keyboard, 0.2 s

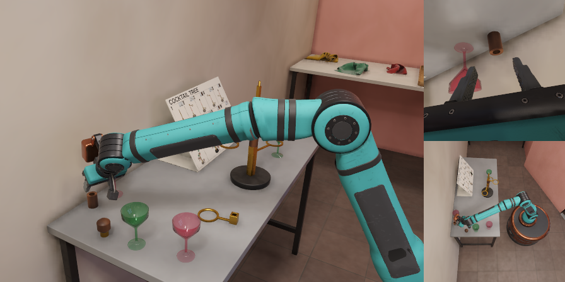R -321 603 968, -41 76 51, -78 0 -63, 62. Camera 707, 2 42 91, 100 -4 0

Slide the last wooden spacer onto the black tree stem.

> a6 f14 w3 e1
